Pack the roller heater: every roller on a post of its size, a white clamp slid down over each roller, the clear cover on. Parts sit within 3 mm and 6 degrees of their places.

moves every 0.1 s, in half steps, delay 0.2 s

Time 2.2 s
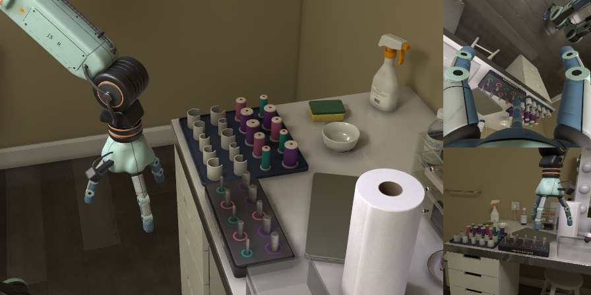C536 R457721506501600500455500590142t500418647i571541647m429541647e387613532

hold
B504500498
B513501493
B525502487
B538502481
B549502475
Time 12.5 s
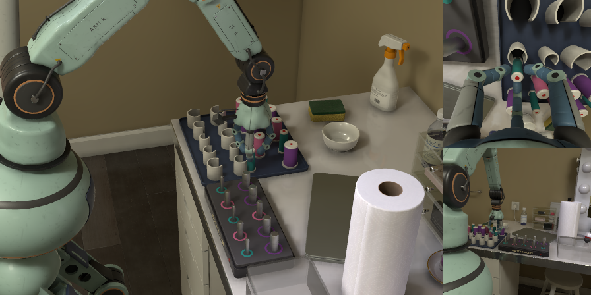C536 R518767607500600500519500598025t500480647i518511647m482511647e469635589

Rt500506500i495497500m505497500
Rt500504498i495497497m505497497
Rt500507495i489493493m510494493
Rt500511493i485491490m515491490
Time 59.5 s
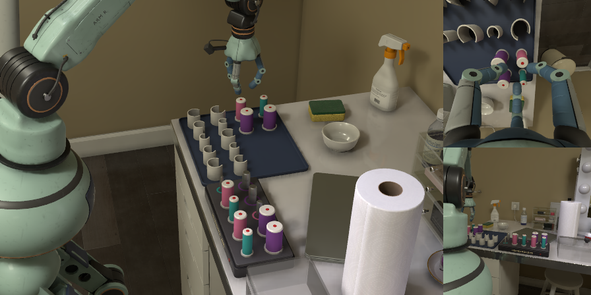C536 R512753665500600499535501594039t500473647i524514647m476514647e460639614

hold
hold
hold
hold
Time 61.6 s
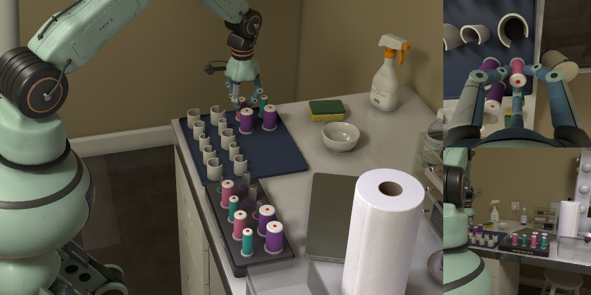C536 R512768666500600500535500594022t500482646i517510647m483510646e464650619

R501406495
R502410461
R504434422t500509496i488493494m510493495
R508460394t500510495i487492493m512492494
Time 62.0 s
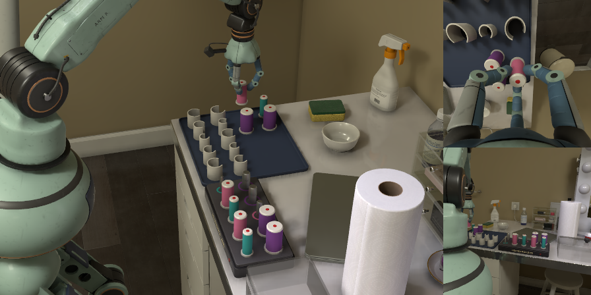C536 R512752665500600501535499594022t500482647i517510647m483510646e461642616

R510482382t500511495i486491492m513492493
R508494378t500509496i488493494m511493495
R508498378t500510496i487492494m513493494
R508498375t500509496i488493494m511493495
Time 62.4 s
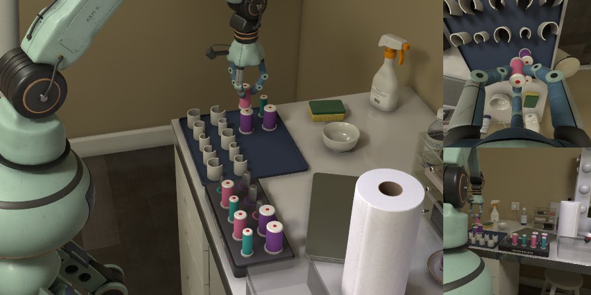C536 R514744642500600501535499594022t500482646i517510646m483510646e458629603

R509500377t500510496i487492494m513492494
R508500378t500511495i486492492
R509500380m513492493
R509498380t500510496i487492494m512493494
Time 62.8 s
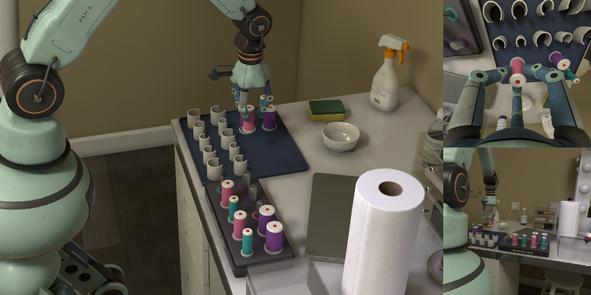C536 R516744615500600501535499594022t500482646i517510646m483510646e457623590

R508500378t500511495i486492493m513492493
R508500378
R508500378t500510496i488493494m511493495
R509500380i487492494m512493494
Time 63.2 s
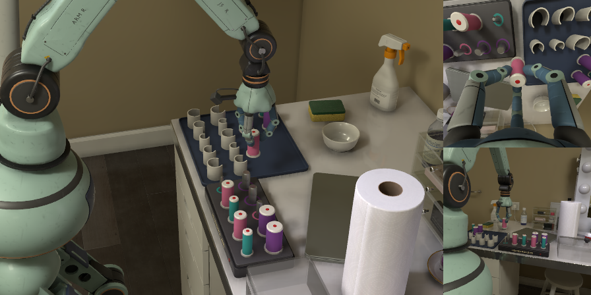C536 R518744588500600501535499594022t500482646i517510646m483510646e457620578

R509500384t500511495i486492493m513492493
R507502400
R505506424
R505506457t500510496i488493494m511493495
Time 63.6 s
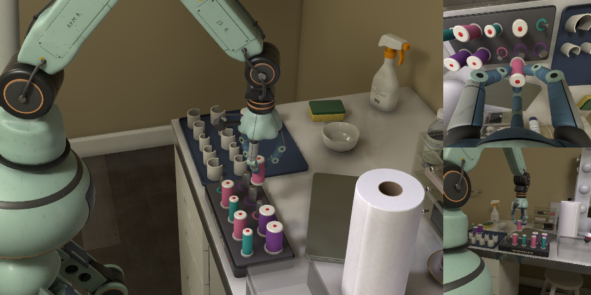C536 R520744562500600501535499594022t500482647i517510646m483510646e458620568

R502506485t500508497i489494495m509494496
Ri490494496m509495496
hold
Ri490494495
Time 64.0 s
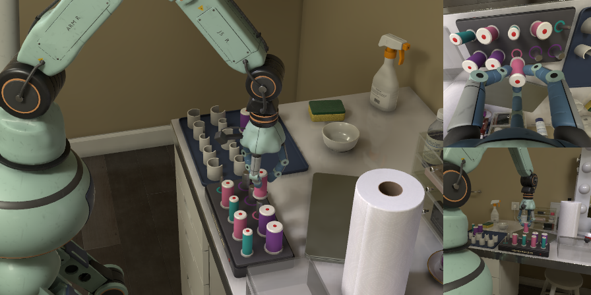C536 R521746554500600500535500594022t500482647i517510646m483510646e460621563

hold
hold
R499508498
R498516497
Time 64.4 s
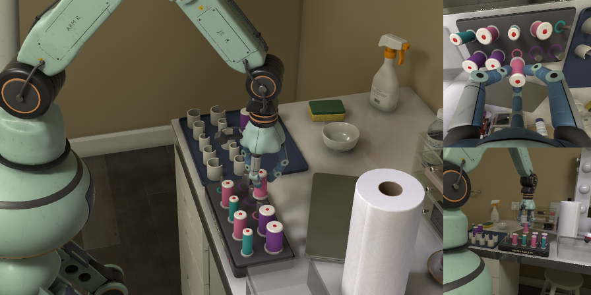C536 R520746554500600500535500594022t500482647i517510647m483510646e460621563

R498524497
R499530498
R500540500
R501546502
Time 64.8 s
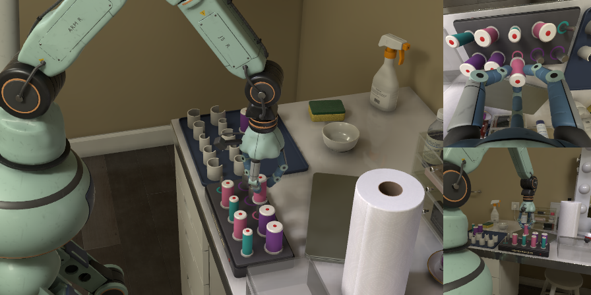C536 R520750553500600500535500594022t500482647i517510647m483510646e461623563

R501540502
R500532500
R500520500
R500510500
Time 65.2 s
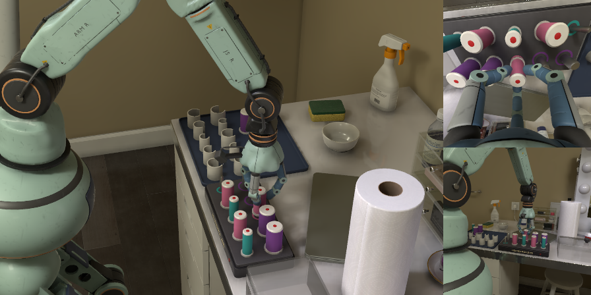C536 R520759554500600500535500594022t500482647i517510647m483510646e466627562

hold
hold
R500500500t500506497i492496496m507495496
R500498500t500502499i497498499m502498499
R500496500t500499500i501500500m499501500
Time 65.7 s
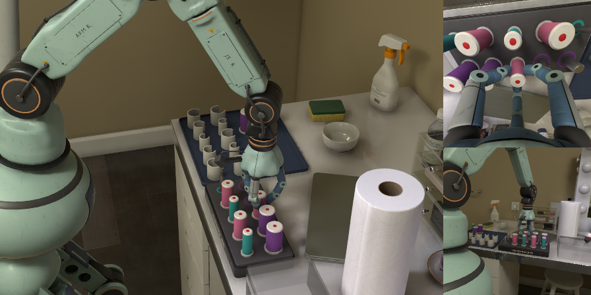C536 R520760554500600500535500594022t500482647i517510646m483510646e468629562

R500492500t500499500i501500500
R500480500t500497500i503501500m498502500
R500464504t500493500i505503500m495503500
R501444518t500489500i509506500m491505500
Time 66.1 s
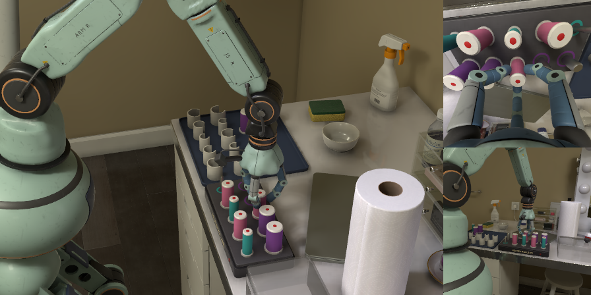C536 R520759554500600500535500594026t500480647i519511647m482511647e467629562

R504432537i507504500m493504500
R510450574i504502500
R513476607
R517492621m499500500
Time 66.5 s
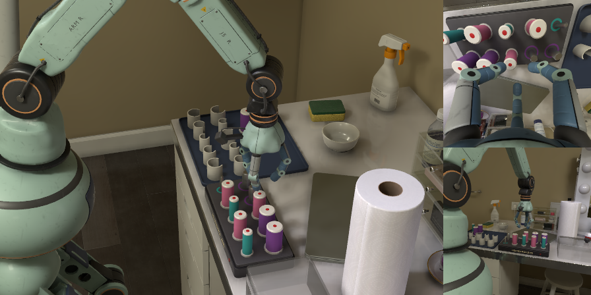C536 R521747560500600500535500594045t500469647i526515647m474515647e461623565

R516496622
R516496622
R514498623
R514500623
